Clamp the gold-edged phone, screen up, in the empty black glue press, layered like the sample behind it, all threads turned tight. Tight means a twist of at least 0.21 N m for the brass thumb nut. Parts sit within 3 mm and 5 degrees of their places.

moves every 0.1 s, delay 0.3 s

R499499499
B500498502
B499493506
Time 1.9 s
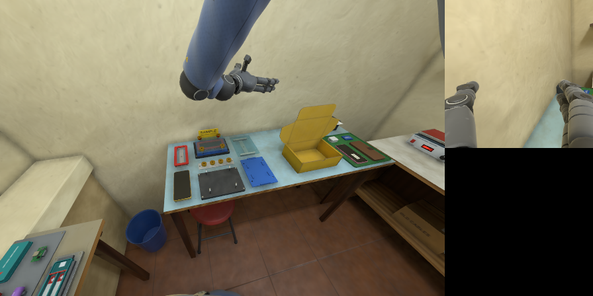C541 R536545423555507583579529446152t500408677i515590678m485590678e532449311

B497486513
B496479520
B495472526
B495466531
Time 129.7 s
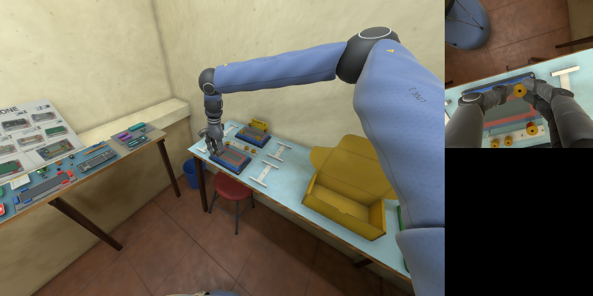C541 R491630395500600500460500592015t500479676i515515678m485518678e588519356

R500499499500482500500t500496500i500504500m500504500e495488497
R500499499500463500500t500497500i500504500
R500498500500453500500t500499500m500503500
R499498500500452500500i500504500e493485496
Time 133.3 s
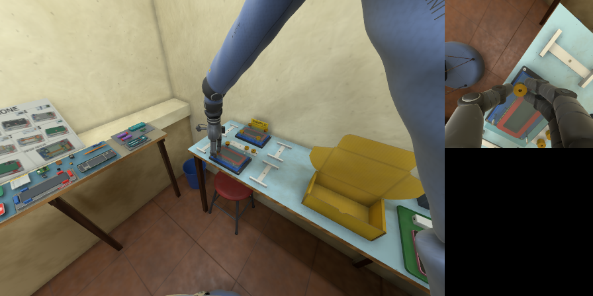C541 R491630395500600500507500600018t500478677i515519678m485519679e541465329

Rt500508498i500496498
R498499499500503500500m500493498
R498499499500520500500
R498499499500541500500i500495498m500493498
R498499500500551500500t500507497m500491497
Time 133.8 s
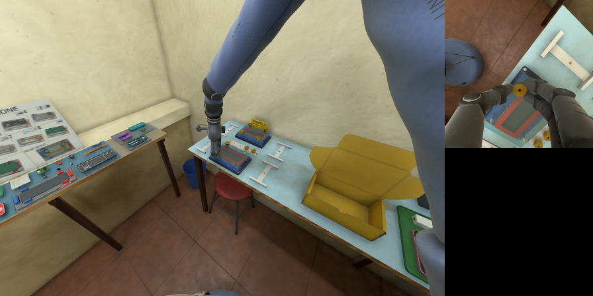C541 R491630395500600500507500600017t500479677i515518678m485519678e541465329

R498499500500553500500t500508497i500494498e531520518
R498499500500552500500
R499499500500551500500
R499499500500551499500
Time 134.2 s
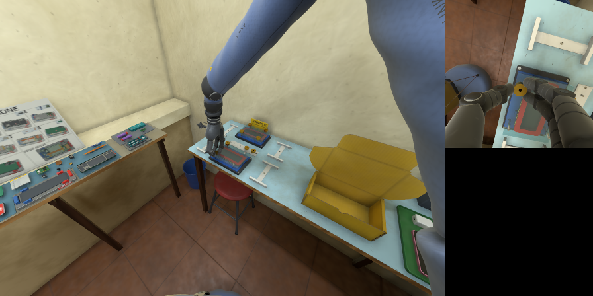C541 R490630395500600500563500578016t500480677i515517678m485519678e552470335

R498499499500552499500i500494498
R498499499500552500500
R499499499500551500500e517519512
R499499499500551499500
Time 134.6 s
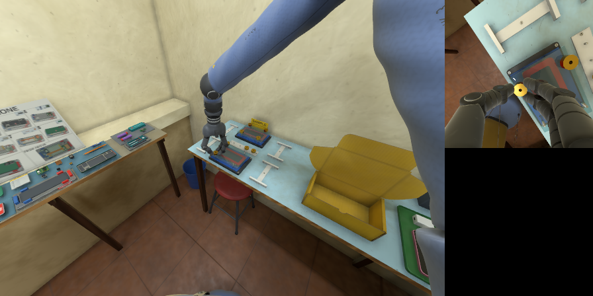C541 R490630395500600500599500511015t500480677i515517678m485519678e563478340

R499499499500551499500
R499499499500551500500e516522511
R499499498500552500500
R499499498500552500500e512520509
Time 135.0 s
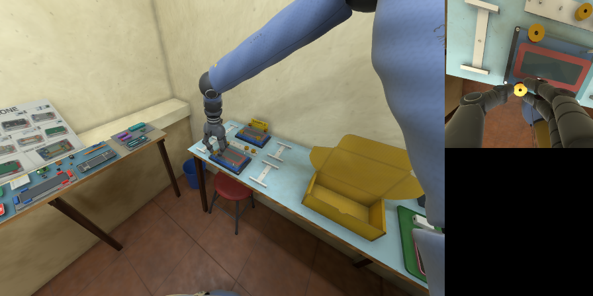C541 R490630396500600500578500438015t500480677i515517678m485518678e571486345

R499500498500551499500
R498499498500550499500
R498499498500549500500
R498499498500549500500e509519507
